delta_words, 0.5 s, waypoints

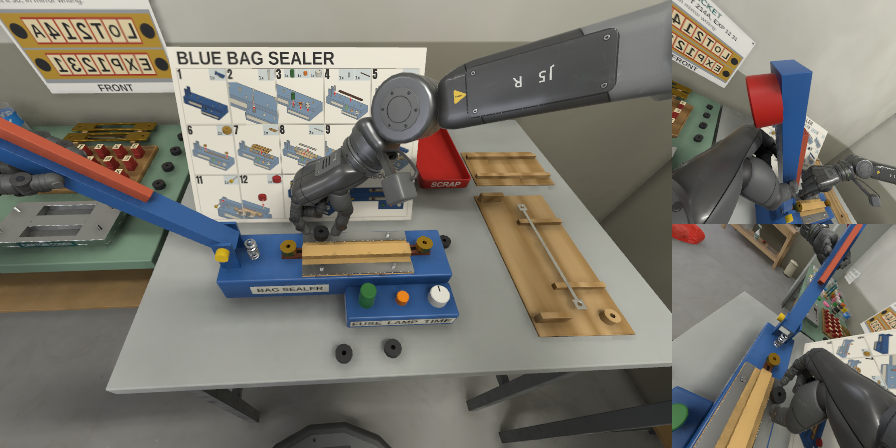R -20 359 287, 0 100 -1, -100 0 4, 18, tips 15 24 125, 15 70 125, 6 43 74, -10 40 66, -21 40 59. L -292 203 245, 98 17 4, 4 0 -100, 16, tips 15 -25 124, 15 -66 126, 6 -45 62, -10 -43 55, -22 -41 51. Base. Head -4 40. Camera 446, 1 77 64, 100 -1 0

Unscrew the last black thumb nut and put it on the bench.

R right 1 up 1 tipaway 1 cw 9t500499500i501500500m500500500r500500499l500500500 L left 1 tipaway 0 close 15t502485497i502516496m500500500r500500500l500500500 B500500500
